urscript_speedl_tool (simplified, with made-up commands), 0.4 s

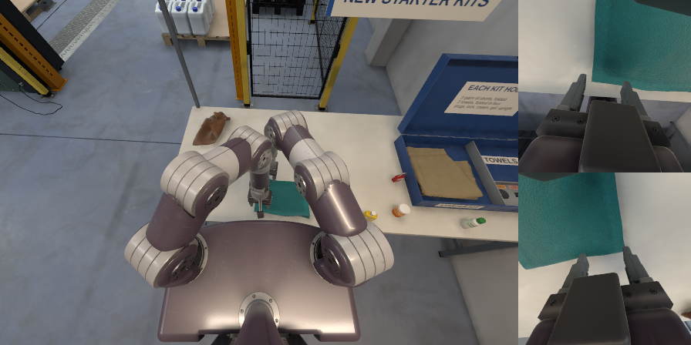R 34 899 447, 1 100 -1, -99 1 15, 65. L 5 898 311, 1 100 0, 99 -1 -16, 65. Base. Head 0 62. Camera 1759, 0 88 47, 100 0 0

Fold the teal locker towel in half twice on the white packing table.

right: speedl(in_tool([0.003, -0.069, 0.020, 0.00, 0.00, -0.01]), a=5)
right: rq_move(79)
left: speedl(in_tool([0.005, 0.081, 0.021, 0.00, 0.01, -0.01]), a=5)
left: rq_move(78)
set_base([0.000, 0.000, 0.000])
set_head([0.00, 0.00])
